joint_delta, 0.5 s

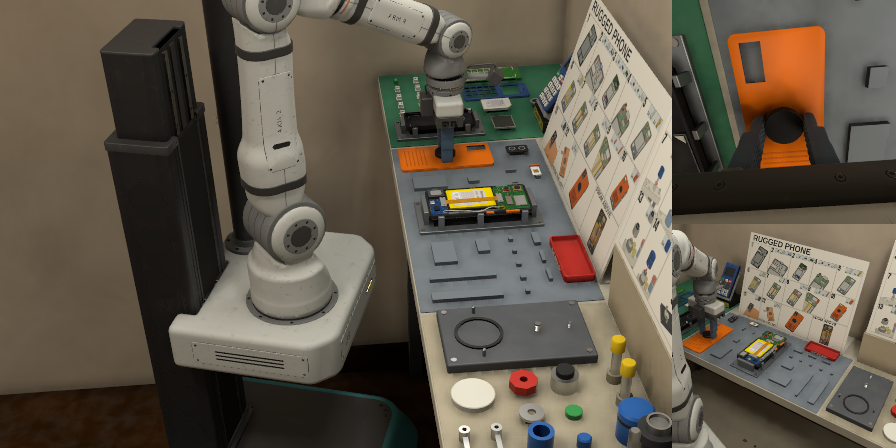R joints -46 -5 126 0 60 28, 292 245 19, -1 0 -100, 31 -95 0, 37. Torso joints 246. Camera 584 -1363 930, -25 80 -55, 96 26 -6

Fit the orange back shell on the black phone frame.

R531476479500546470490
